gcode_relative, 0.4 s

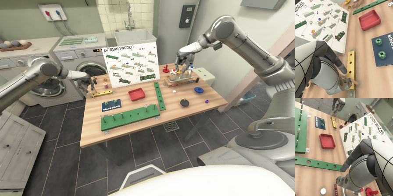R 544 -356 205, 0 0 -100, 57 82 0, 5, tips 16 36 134, 17 66 136, 7 47 80, -11 43 71. L 677 190 85, 0 -1 -100, -44 90 -1, 6, tips 16 -34 134, 17 -67 136, 7 -47 80, -11 -43 71. Base. Head -18 48. Camera 130 -25 513, 64 -20 -74, -30 -95 0

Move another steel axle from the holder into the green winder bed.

T2 G91 G1 X-0.4 Y-0.3 Z-24.6 A0.0 B0.0 C0.0 S6.5
